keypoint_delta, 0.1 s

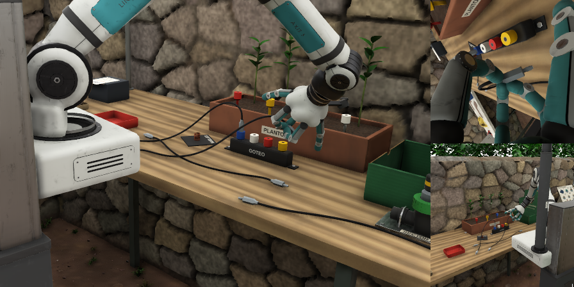R 190 356 1178, -34 71 62, -60 35 -73, 5, tips 0 -11 131, 93 -31 144, 7 11 131, -4 6 131, -90 -29 145. Base. Camera 476, 1 33 95, 100 -4 0

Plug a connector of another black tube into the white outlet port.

R486506546475471512480468520t500513489i500500500m493489491r507490490l499500500
